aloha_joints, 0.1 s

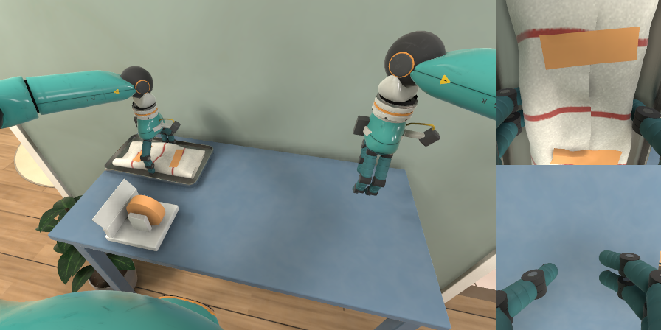R joints 121 78 -84 103 -72 90 53, 494 -245 158, -3 0 -100, -100 2 3, 41, tips 0 -30 145, 12 29 146, -12 29 147. L joints 101 67 -79 81 -85 80 -144, 587 284 21, 0 -1 -100, -100 0 0, 89, tips 0 57 145, 12 -49 146, -12 -48 146. Torso joints 406. Base. Camera 87 -108 539, 70 17 -69, 24 -97 0
[1.763, 1.162, -1.387, 1.411, -1.482, 1.404, -2.506, 0.70, 0.000, 0.057, 0.145, 0.012, -0.049, 0.146, -0.012, -0.048, 0.146, 2.109, 1.357, -1.471, 1.802, -1.255, 1.572, 0.918, 0.33, 0.000, -0.030, 0.145, 0.012, 0.029, 0.146, -0.012, 0.029, 0.147, 0.406, 0.000, 0.000, 0.000]

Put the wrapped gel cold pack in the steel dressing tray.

[1.761, 1.159, -1.388, 1.408, -1.482, 1.403, -2.508, 0.59, 0.000, 0.048, 0.146, 0.012, -0.048, 0.147, -0.012, -0.048, 0.147, 2.109, 1.357, -1.471, 1.801, -1.255, 1.572, 0.918, 0.33, 0.000, -0.030, 0.145, 0.012, 0.029, 0.147, -0.012, 0.029, 0.147, 0.406, 0.000, 0.000, 0.000]
